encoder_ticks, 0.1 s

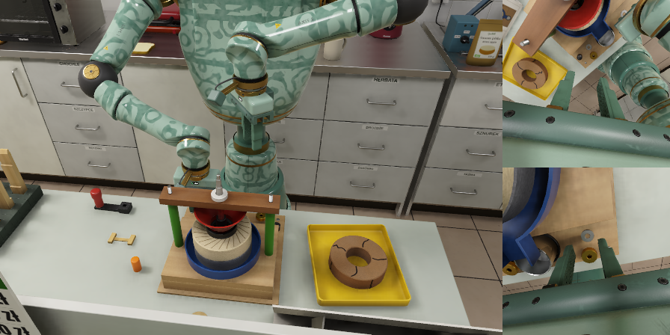R joints 57 25 -95 92 81 -87 99, 373 -93 62, 0 -1 -100, 1 -100 1, 35. L joints 104 19 -108 104 124 -89 51, 399 51 312, -1 2 -100, -84 -54 -1, 34. Torso joints 466. Base. Camera 1104 135 790, -78 -10 -62, -12 99 0
2694,2327,967,3090,2964,1061,3173,35,3233,2262,814,3233,3459,1036,2630,34,466,0,0,2048

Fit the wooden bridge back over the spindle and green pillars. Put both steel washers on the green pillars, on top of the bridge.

2689,2324,969,3078,2965,1068,3168,35,3207,2283,764,3291,3375,1110,2787,34,465,0,0,2048
